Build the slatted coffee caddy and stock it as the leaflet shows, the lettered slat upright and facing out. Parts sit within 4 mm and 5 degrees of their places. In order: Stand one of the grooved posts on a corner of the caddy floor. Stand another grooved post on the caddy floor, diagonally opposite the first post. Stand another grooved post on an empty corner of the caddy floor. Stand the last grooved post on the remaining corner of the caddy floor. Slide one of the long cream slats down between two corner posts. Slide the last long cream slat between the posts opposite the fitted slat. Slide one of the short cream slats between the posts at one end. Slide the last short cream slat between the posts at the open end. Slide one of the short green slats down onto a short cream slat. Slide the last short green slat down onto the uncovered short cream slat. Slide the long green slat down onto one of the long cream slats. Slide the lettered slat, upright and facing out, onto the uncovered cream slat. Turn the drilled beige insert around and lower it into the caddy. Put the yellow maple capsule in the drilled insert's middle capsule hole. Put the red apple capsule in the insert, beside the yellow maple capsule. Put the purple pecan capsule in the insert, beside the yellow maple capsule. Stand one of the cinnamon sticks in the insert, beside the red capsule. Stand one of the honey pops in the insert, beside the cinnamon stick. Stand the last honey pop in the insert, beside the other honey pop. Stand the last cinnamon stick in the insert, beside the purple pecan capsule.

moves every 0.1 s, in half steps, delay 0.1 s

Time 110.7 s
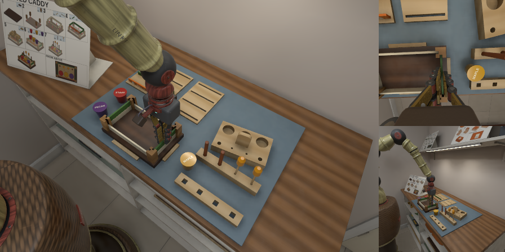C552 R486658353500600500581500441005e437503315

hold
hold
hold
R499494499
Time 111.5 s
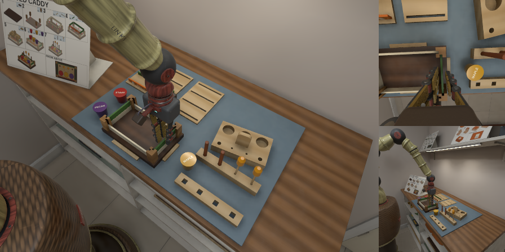C552 R486656353500600500581500441018e436502314

R496460514500490500500
R493480531500482500500
R488494556500468500500
R484498578500454500500
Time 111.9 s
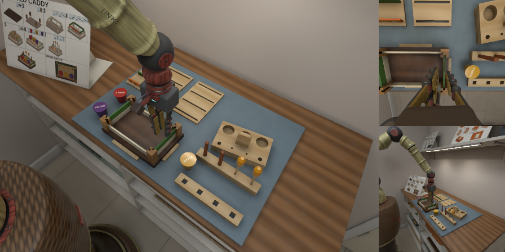C552 R485649356500600500585500447018e433499313

R480498595500446500500
R477496601501442501503
R477496603501440501503
R477496603503438500503
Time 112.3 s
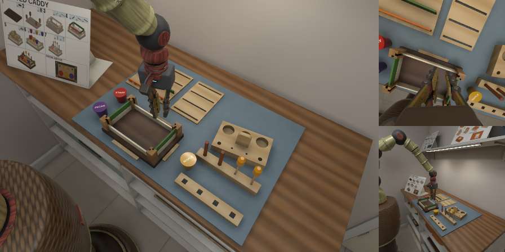C552 R481649376500600499598500483018e432503323

R477496603503438500503
R477496603503440500500
R477496603503440500500
R477500603503440500500
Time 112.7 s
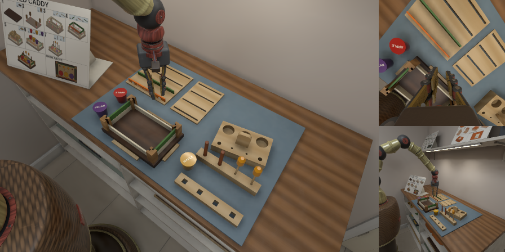C552 R477649399500600499596500528021e431509336

R478508602503440500500
R479518596501442501500
R482532583503452500500
R485542564503462500500
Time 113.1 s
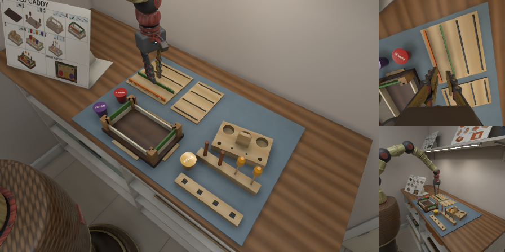C552 R472652422499600499574501567021e430518349

R491532538503476500500
R495518515503490500500
hold
R499498496501500499500
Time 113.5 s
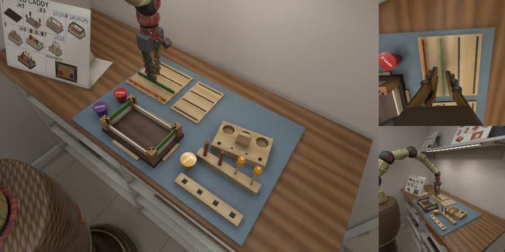C552 R470659433499600499559501581021e431527357

R500496497501500499500
hold
hold
R500504497
